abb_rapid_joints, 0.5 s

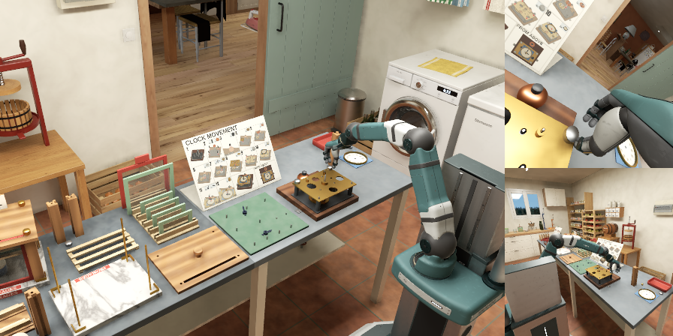R joints 102 27 90 27 0, -52 -623 108, 0 1 -100, -20 -98 -1, 31, tips 14 23 125, 21 69 125, 4 70 125. Torso joints 471. Base. Camera 1304 603 1186, -51 -68 -53, -81 59 3
MoveAbsJ [101.5,26.8,89.5,27.1,-0.3], vmax, fine, tool0;
g_MoveTo 31.1;
Set_thumb [14.3,23.3,124.7];
Set_index [20.9,69.3,125.3];
Set_middle [3.9,69.5,125.3];
Set_torso [471.4];
Set_base [0.0,0.0,0.0];

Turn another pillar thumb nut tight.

MoveAbsJ [97.6,24.0,94.0,25.2,0.0], vmax, fine, tool0;
g_MoveTo 30.8;
Set_thumb [16.5,25.1,123.9];
Set_index [21.0,70.7,125.3];
Set_middle [4.5,70.7,125.7];
Set_base [0.2,0.0,0.1];
